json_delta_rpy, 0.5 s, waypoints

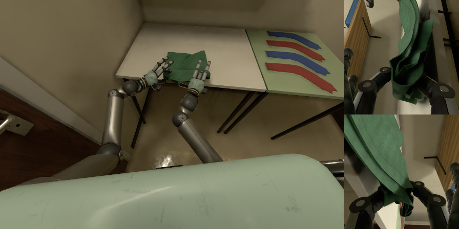R 634 -228 813, 87 -48 -7, 7 -2 100, 1, tips 0 -11 146, 23 78 145, 0 7 148, -23 78 145. L 676 -49 812, 47 -88 -5, -6 3 -100, 2, tips 0 13 146, 23 -78 145, 0 -6 148, -23 -78 145. Base. Head -6 59. Camera 122 -7 1275, 51 -6 -86, -11 -99 0

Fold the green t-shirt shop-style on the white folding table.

{"right": {"position": {"x": -0.1, "y": 0.3, "z": 51.3}, "rotation": {"roll": 0.1, "pitch": 0.1, "yaw": 0.0}, "grip": 0.00, "thumb": {"thumb_x": 0.0, "thumb_y": 34.5, "thumb_z": -22.7}, "index": {"index_x": 0.0, "index_y": -0.1, "index_z": 0.1}, "middle": {"middle_x": 0.0, "middle_y": -48.5, "middle_z": -41.2}, "ring": {"ring_x": 0.0, "ring_y": 0.3, "ring_z": -0.3}}, "left": {"position": {"x": 0.0, "y": 0.4, "z": 51.4}, "rotation": {"roll": -0.1, "pitch": -0.1, "yaw": 0.0}, "grip": 0.00, "thumb": {"thumb_x": 0.0, "thumb_y": -35.2, "thumb_z": -22.6}, "index": {"index_x": 0.0, "index_y": 0.1, "index_z": 0.1}, "middle": {"middle_x": 0.0, "middle_y": 48.0, "middle_z": -40.9}, "ring": {"ring_x": 0.0, "ring_y": -0.8, "ring_z": 0.1}}, "base": {"forward": 0.2, "left": -0.1, "turn_left": 0.0}}
